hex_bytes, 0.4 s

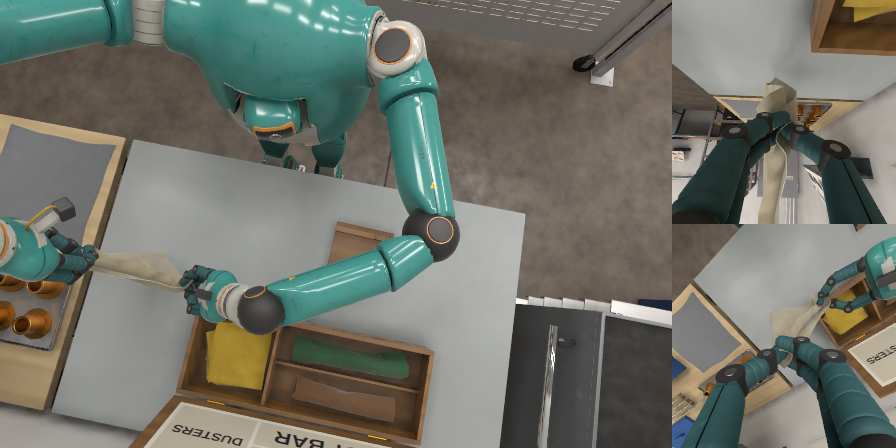R -381 563 48, 0 100 1, 70 1 -71, 0, tips 0 -4 145, 12 -1 144, -12 4 147. L -282 742 1, -73 67 16, -21 0 -98, 0, tips 0 3 145, 12 -2 146, -12 -5 148. Base. Camera 1804, 0 99 17, 100 0 0

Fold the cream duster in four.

81680984F7FB7FC50BFFF8008008008008008008008008008647CF74F7FB9177F2FFF800800800800800800800800800800800800
